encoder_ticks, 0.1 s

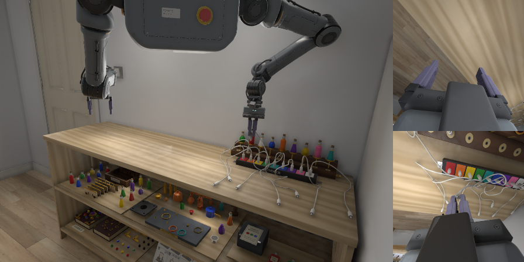R joints 20 85 -70 128 -55 -25 143, 170 -365 173, -13 6 -99, -36 -93 -1, 10. L joints 26 10 -7 74 54 -105 -51, 544 347 206, 0 0 -100, 0 -100 0, 94. Torso joints 787. Base. Camera -800 120 479, 94 -22 -28, -21 -98 3
2279,3011,1253,3502,1422,1762,3679,10,2339,2163,1969,2893,2660,853,1470,94,787,0,0,2048

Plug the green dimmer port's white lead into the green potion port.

2297,2993,1278,3497,1450,1687,3661,1,2339,2163,1968,2894,2660,853,1470,94,787,0,0,2048
